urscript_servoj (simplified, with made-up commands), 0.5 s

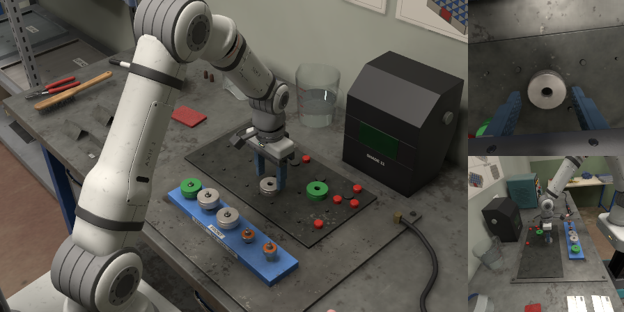R joints -9 33 108 0 39 16, 564 80 958, 1 0 -100, 12 99 0, 60. Torso joints 559. Base. Camera -208 -612 1823, 55 57 -61, 69 -72 -5
servoj([-0.1567, 0.5710, 1.8928, -0.0003, 0.6731, 0.2726])
rq_move(115)
set_torso([0.559])
set_base([0.000, 0.000, 0.0000])

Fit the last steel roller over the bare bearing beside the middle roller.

servoj([-0.1561, 0.6049, 1.9013, -0.0004, 0.6293, 0.2725])
